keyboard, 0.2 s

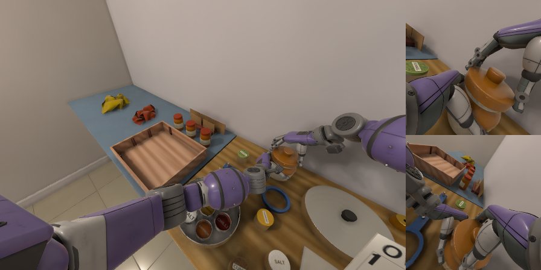R 339 421 370, 0 100 -1, -61 1 79, 96, tips 14 -11 123, 21 104 125, 4 103 126, -13 100 123. L 339 491 374, 87 49 9, 10 1 -99, 96, tips 15 14 121, 21 -108 122, 4 -107 124, -13 -106 121. Base. Head 20 40. Camera 1329, 0 64 77, 100 0 0

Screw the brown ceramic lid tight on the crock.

R> a1 f1 w1 e12 x11 L> x5 thumb -1 -3 0 index 0 2 1 middle 0 3 1 ring 0 5 1
